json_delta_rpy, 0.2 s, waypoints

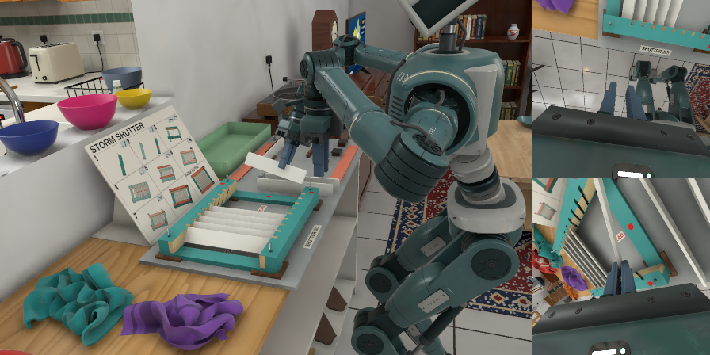R 436 36 132, 23 46 -86, -39 -77 -51, 4. L 255 330 253, 0 0 -100, -8 -100 0, 18. Base. Camera 38 1203 616, 33 -86 -39, -94 -34 -5

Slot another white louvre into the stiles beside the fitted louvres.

{"right": {"position": {"x": 10.7, "y": 54.0, "z": -12.3}, "rotation": {"roll": 7.3, "pitch": -3.7, "yaw": 14.7}, "grip": 0.00}, "left": {"position": {"x": 0.0, "y": -0.1, "z": -0.3}}, "base": {"forward": 0.0, "left": 0.1, "turn_left": 0.0}}
